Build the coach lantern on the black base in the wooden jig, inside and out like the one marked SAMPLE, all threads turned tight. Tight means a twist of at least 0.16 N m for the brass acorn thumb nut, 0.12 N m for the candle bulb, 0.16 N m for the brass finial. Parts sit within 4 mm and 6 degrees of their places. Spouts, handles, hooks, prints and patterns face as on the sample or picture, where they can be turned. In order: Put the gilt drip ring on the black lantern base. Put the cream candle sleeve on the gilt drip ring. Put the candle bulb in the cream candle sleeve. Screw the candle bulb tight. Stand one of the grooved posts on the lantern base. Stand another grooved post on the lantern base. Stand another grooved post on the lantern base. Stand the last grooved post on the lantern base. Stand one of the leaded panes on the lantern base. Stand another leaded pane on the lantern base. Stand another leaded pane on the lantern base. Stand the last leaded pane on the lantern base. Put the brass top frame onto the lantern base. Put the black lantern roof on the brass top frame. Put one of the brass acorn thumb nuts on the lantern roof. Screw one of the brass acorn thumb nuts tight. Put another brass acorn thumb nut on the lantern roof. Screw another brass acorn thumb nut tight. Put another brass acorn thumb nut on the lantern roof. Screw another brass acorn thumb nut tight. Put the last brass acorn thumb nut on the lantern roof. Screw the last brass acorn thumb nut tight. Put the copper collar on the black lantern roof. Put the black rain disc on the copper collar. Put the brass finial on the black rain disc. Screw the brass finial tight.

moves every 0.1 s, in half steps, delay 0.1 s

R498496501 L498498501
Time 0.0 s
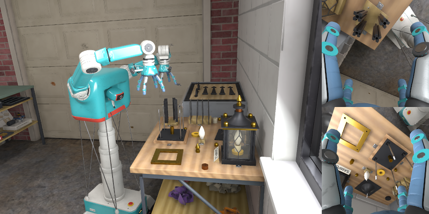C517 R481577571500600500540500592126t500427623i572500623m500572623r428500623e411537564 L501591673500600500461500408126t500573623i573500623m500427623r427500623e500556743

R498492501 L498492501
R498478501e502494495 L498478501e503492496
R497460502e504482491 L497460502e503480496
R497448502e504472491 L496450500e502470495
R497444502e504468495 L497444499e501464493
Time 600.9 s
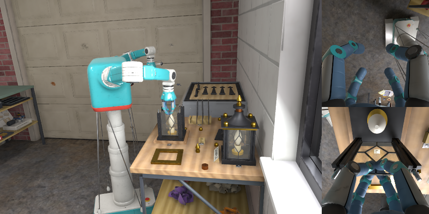C517 R504619591497600500554501416002t500493623i507500622m500508622r492500623e464547535 L475598766500600500577500436050t500531624i532500623m500468623r468500623e426559817

R499510499i479497485r523497484
Ri479497485r523497484
Ri479497485r523497484
Ri479497485r523497484
Rt500515491i481498487m499481487r521498486
Rt500507496i491498495m500491495r510498494
Rt500499500i501500500m500501500r499500500
Rt500498500i502500500m500502500r498500500
Rt500497500i503500500m500503500r498500500
Rt500497500i503500500m500503500r497500500
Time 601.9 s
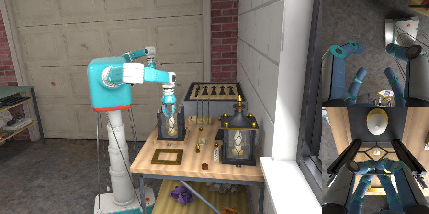C517 R504621591498600500554501416007t500490623i510500623m500511623r490500623e465549535 L475598766500600500577500436050t500531624i532500623m500468623r468500623e426559817

Rt500492500i508500500m500508500r492500500
Rt500492499i508500500r491500499
Rt500495500i506500501m500505501r494500500
hold
hold
R499486501
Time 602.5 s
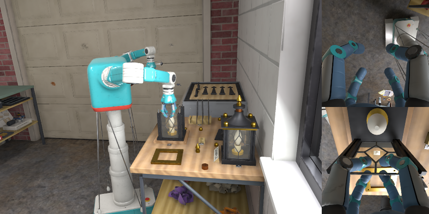C517 R504621591498600500554501416022t500482623i518500623m500518623r482500623e465549535 L475598766500600500577500436050t500531624i532500623m500468623r468500623e426559817

R499472501r501500500
R499452499
R499436499
R499440499500500497500
R499456499499500496500
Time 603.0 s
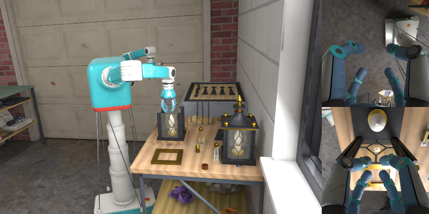C517 R504612591498600500554501416022t500482623i518500624m500518624r482500623e463545534 L475598766500600500577500436050t500531624i532500623m500468623r468500623e426559817

R497474500500500497500
hold
hold
hold
B500500499
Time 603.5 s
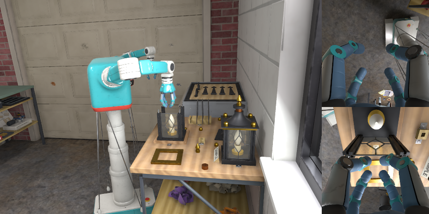C517 R504606591500600500554500416022t500482623i518500624m500518624r483500623e461543534 L475598766500600500577500436050t500531624i532500623m500468623r468500623e426559817

B498500492
B495500479
B493500464
R494496497 B490499452
R497498497 L500498497 B488498442
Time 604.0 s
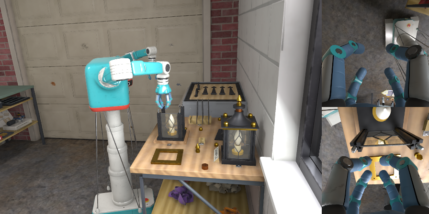C517 R496606586500600500549500413022t500482623i518500624m500518624r483500623e452543532 L479598762500600500572500431050t500531624i532500623m500468623r468500623e432559816

L504498498500502500500 B486497431
R498498499 B485497421
B484495414
L498498499 B483494409
R501498498 B483492408
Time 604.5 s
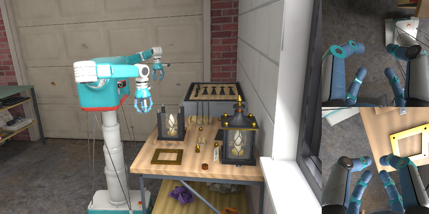C517 R467606570500600500528500404022t500482623i518500624m500518624r483500623e414543527 L490598746500600500555500416050t500531624i532500623m500468623r468500623e455559810

B484491408
B485489413
B486487422
B489486432
B492484444
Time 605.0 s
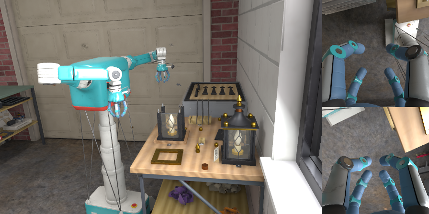C517 R435606560500600500505500400022t500482623i518500624m500518624r483500623e373543532 L498598726500600500534500406050t500531624i532500623m500468623r468500623e479559796

B495483460
R502498500 B498482475
R502498502 L500498502 B501481481
B503481479
L498498502 B505480471
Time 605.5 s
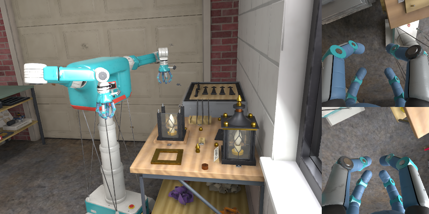C517 R422606558500600500495500400022t500482623i518500624m500518624r483500623e355543536 L502598716500600500524500403050t500531624i532500623m500468623r468500623e491559787

B508479463
R500498498 B510478457
B512478453
B513477450
L500498500 B514475446
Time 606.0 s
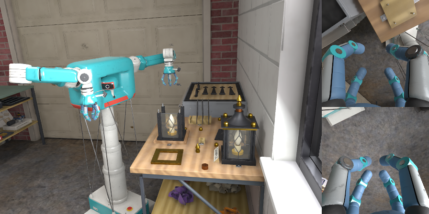C517 R402606554500600500475500403022t500482623i518500624m500518624r483500623e333543545 L511598693500600500504500400050t500531624i532500623m500468623r468500623e512559767

L500498498 B515474443
B516472441
B515471439
R498498500 L500498500 B515470440
B514468444
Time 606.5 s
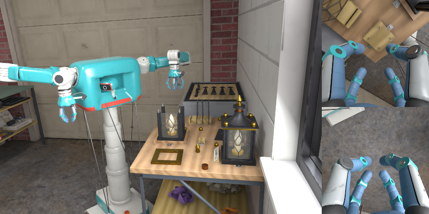C517 R374606553500600500449500414022t500482623i518500624m500518624r483500623e306543564 L518598657500600500476500403050t500531624i532500623m500468623r468500623e539559728

B513466449
B512464454
B511463461
B509461470
R502498499 B506460480
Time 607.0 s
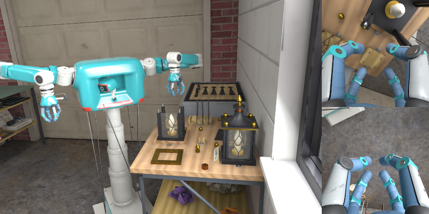C517 R351606559500600500430500429022t500482623i518500624m500518624r483500623e287543587 L516598624500600500453500412050t500531624i532500623m500468623r468500623e555560686

L499498503 B504459491
B503458502
R500496503 L499496506498498501500
hold
hold
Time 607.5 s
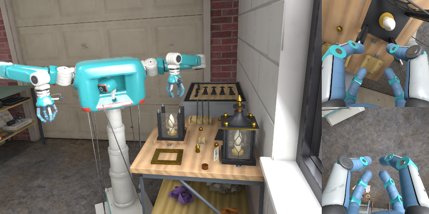C517 R349606558500600500427500432022t500482623i518500624m500518624r483500623e284543592 L515598617500600500450500413050t500531624i532500623m500468623r468500623e558559673

hold
hold
L500498500
hold
hold
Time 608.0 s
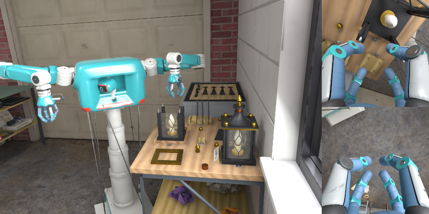C517 R349606558500600500427500431022t500482623i518500624m500518624r483500623e285543590 L516598618500600500451500413050t500531624i532500623m500468623r468500623e557559676

hold
hold
B500500500 E501500
E514500
E536500
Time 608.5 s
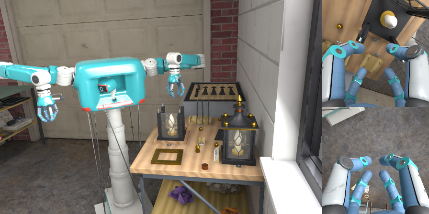C517 R349606558500600500428500431022t500482623i518500624m500518624r483500623e285543590 L516598618500600500451500413050t500531624i532500623m500468623r468500623e557559676

R498498504 L498498501 E565501
R497496507 E595501
L499496503 E621501
E643501
R501498498 E659501
